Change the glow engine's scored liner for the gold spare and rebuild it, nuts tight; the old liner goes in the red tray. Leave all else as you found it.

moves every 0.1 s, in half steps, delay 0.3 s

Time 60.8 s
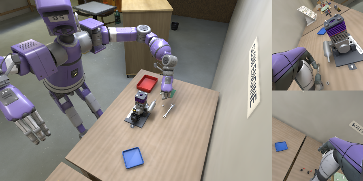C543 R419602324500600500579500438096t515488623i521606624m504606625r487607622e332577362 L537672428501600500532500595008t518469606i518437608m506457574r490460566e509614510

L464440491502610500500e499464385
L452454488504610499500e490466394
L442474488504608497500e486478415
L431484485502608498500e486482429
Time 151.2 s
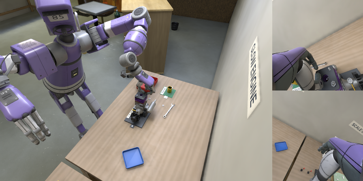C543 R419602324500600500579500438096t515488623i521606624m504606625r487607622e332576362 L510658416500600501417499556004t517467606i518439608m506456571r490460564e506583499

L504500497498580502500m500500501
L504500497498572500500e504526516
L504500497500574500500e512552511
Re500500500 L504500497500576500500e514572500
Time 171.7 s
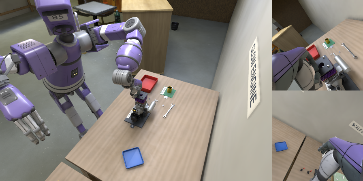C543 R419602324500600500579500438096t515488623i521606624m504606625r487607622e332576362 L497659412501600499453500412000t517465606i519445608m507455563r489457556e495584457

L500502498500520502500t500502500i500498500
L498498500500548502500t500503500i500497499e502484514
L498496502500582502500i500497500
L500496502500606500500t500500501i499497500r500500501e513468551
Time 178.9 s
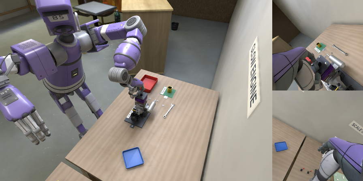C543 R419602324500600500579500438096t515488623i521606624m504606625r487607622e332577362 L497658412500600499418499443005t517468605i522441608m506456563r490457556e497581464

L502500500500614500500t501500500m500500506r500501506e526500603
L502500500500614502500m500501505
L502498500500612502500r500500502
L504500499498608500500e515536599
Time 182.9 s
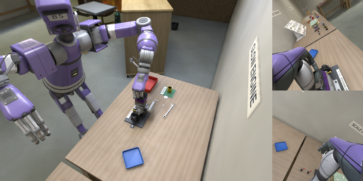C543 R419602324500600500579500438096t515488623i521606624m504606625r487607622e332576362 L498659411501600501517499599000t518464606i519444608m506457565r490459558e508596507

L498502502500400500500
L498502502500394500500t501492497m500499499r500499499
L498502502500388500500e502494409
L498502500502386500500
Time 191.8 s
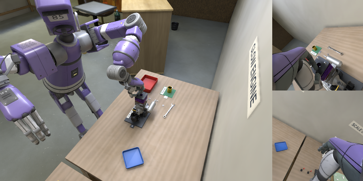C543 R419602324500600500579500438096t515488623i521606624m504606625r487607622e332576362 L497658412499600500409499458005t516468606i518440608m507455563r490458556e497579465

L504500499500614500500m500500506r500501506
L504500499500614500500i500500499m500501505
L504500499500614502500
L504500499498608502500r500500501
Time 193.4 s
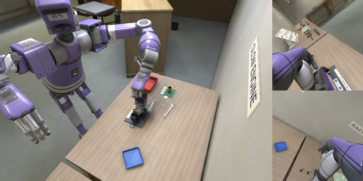C543 R419602324500600500579500438096t515488623i521606624m504606625r487607622e332576362 L498658411501600501566499575005t517467607i518438608m507457574r490460566e510604499

L496504499500600500500
L498502498500560498500
hold
hold
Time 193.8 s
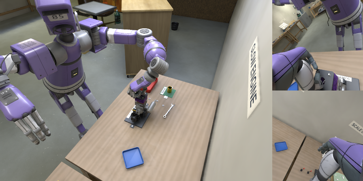C543 R419602324500600500579500438096t515488623i521606624m504606625r487607622e332576362 L497659411499600500600501506005t517467607i518438608m507457574r490460566e508608479

hold
L498500500t500497500i500504500
L498500500502498500500t500496500
Lt500496500i500505500
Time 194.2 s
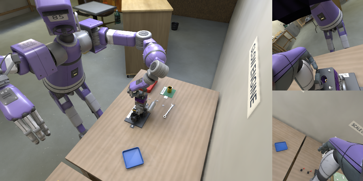C543 R419602324500600500579500438096t515488623i521606624m504606625r487607622e332576362 L497659411500600500600500497005t517467607i518438608m507457574r490460566e508608477

L500500500500494500500t500502499i500505500
L500500500500484500500i500501500
L500500500500468500500t501498498i501502498r500500499
L504500501500436500500t501493497i501505496m500500497r500500497e511492563
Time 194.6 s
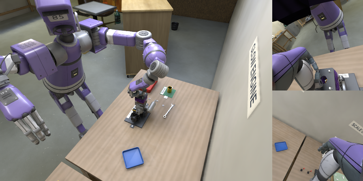C543 R419602324500600500579500438096t515488623i521606624m504606625r487607622e332576362 L497659411500600500600500499000t517465607i518443608m507457574r490460566e508608477

L506502501500406500500t501493497i501506496
L504502501500392500500i501506497m500500497r500500497e507484600
L505502503500390500500t501494497i502508496m500500497r500500497
L503500504498396500500t501493497m500500497r500500497
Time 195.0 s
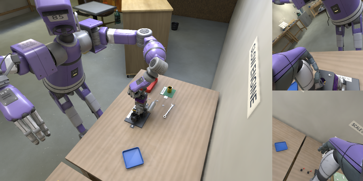C543 R419602324500600500579500438096t515488623i521606624m504606625r487607622e332576362 L497659411501600501587499550000t518464605i519443607m507457571r490460563e510607489

L503502504498404500500m500500497r500500497e492456558
L503502504500412500500i501509495m500500497r500499497
L501502504500418500500
L499502504500422500500t501492496m500500497r500499498
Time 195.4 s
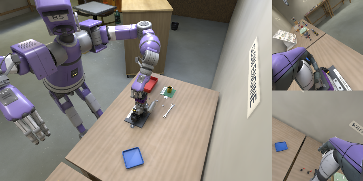C543 R419602324500600500579500438096t515488623i521606624m504606625r487607622e332576362 L498658411500600501539499592000t518464605i520443607m507457568r490460560e509601505

Re498500500 L499504504500420500500e502510502
L499504504500412500500e506532487
L498502502500404500500m500499499r500499499
L498502502500396498500
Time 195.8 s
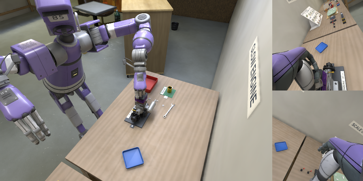C543 R419602324500600500579500438096t515488623i521606624m504606625r487607622e332576362 L498658412499600501482499598000t518464605i519443607m507457564r490459557e508596508

L498502502500390498500
L498502500502384498500e498488393
L498502500502386500500e486482385
L498502500502386498500e479484388
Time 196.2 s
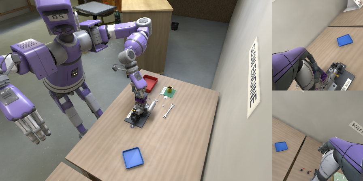C543 R419602324500600500579500438096t515488623i521606624m504606625r487607622e332576362 L498658412499600500420499560000t518464605i519443608m507456563r490458556e509598496

L498502498502386498500e467464393
L498504498504384499500e454438397
Re498496502 L498502498504384499500e443430407
L500502498502386500500e449454424
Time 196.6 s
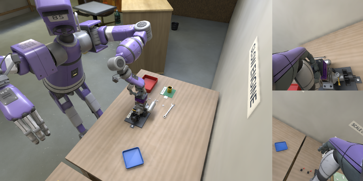C543 R419602324500600500579500438096t515488623i521606624m504606625r487607622e332576362 L497658413499600499401499483000t518465605i519444607m507456563r490458556e505594474

L500502498502398498500
L502502498502436500500
hold
L504502499500496500500
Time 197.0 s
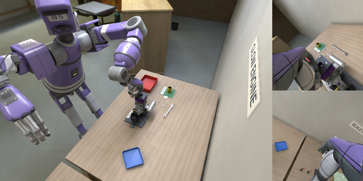C543 R419602324500600500579500438096t515488623i521606624m504606625r487607622e332575362 L497658412500600499444499417000t517465605i519444608m507456563r490458556e496584459

hold
hold
L502502500t501494498i501506497r500499500
L502502498500502500500t500498499i500502499r500499500
L502502498500512500500t500501500i500499500r500501500
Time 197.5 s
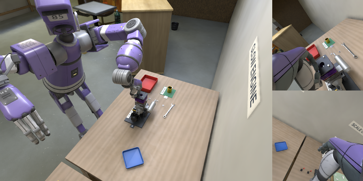C543 R419602324500600500579500438096t515488623i521606624m504606625r487607622e332575362 L496658412500600499453499412000t517464605i520444608m507456563r490458556e496585458

L502500500502528500500t500502500i500498500r500501500
L504498499502562500500t500503501i500498500e503478520
L502496502500596500500t500502500i500498500
L502496502500612500500t500501500i499497500m500501504r500501504
L502498502500612500500t500500501i499498500m500500506r500501505e520474570
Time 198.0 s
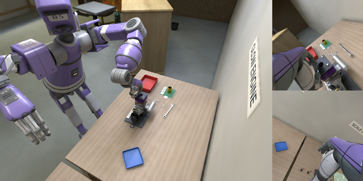C543 R419602324500600500579500438096t515488623i521606624m504606625r487607622e332576362 L497658412500600499434500425003t517466605i519442608m507456563r490458556e496583460

L502500500500612500500m500500506r500502506
L502500500500614500500m499500506r500501506
L502500500500612500500m499500505e526504605
L504500501500612502500
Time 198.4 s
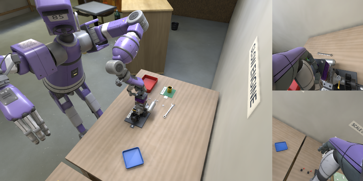C543 R419602324500600500579500438096t515488623i521606624m504606625r487607622e332576362 L497658412500600500400500497005t517467606i519439608m507456569r490459561e500578474

L504500499500610502500e514516603
L504500499498606500500
L504498497498594500500
L504500497500578502500e499502534
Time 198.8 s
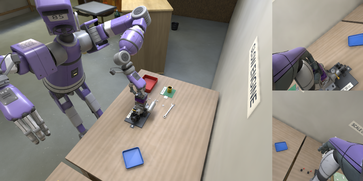C543 R419602324500600500579500438096t515488623i521606624m504606625r487607622e332576362 L498658412499600501430499571005t517467606i518439608m506456574r490460565e505581495

L504500497500568502500
L503500495498566500500e508530515
L503500495498566500500e518564514
L502500498500568500500e521580507
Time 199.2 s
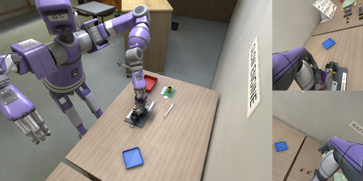C543 R419602324500600500579500438096t515488623i521606624m504606625r487607622e332575362 L498658412500600501483498599005t517467606i518439608m506456574r490460566e505582504

L500500500500572500500e517582494
L498502500500586500500e516588472
L500500498500598500500
L499500496498606500500
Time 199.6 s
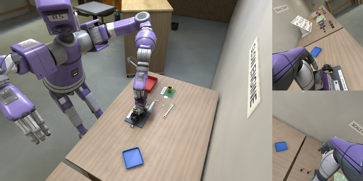C543 R419602324500600500579500438096t515488623i521606624m504606625r487607622e332576362 L498658411500600501531499595005t517467606i518439608m506456574r490460566e508596506

L497502496500614500500
L496502499500614500500e492510394
L494504499500608500500
L496504499500574498500
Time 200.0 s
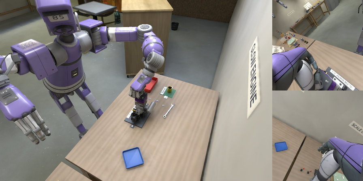C543 R419602324500600500579500438096t515488623i521606624m504606625r487607622e332576362 L498658411500600501588500547005t517467606i518439608m506456574r490460566e510608491

L500504498502530498500
L502500502502506498500
hold
L500500500t501498500i500502500
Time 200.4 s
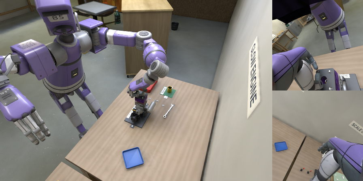C543 R419602324500600500579500438096t515488623i521606624m504606625r487607622e332576362 L497659411500600500600500497005t517467606i518439608m506456574r490460566e508609477

Lt500495500i500505500
L498500500500498498500
Lt500497500i500505500
L498500500500496500500t500501499i500501499
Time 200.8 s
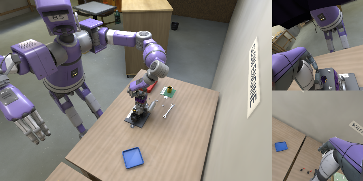C543 R419602324500600500579500438096t515488623i521606624m504606625r487607622e332576362 L497658411500600500600500497002t518465606i518441608m506456574r490460566e508608477

L500500500500486500500t501498497i501503497m500500498r500500498
L502502500500470500500t501494496i501506496m500500497r500500497
L502502500500436500500t501493496m500500497r500500497e510494561
L504500501500402500500t501493497i501507497m500500497r500500497
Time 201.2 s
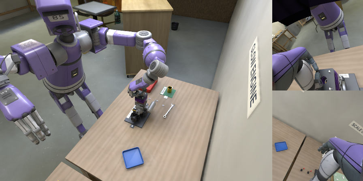C543 R419602324500600500579500438096t515488623i521606624m504606625r487607622e332576362 L497658411501600500600499502000t517465606i519443607m506456573r490460565e508608478

L505500503500384500500m500500497r500500497e508482604
L505502503500382500500m500500497r500500497
L504502501498392500500m500500497r500499497e495462579
L502502502498406500500
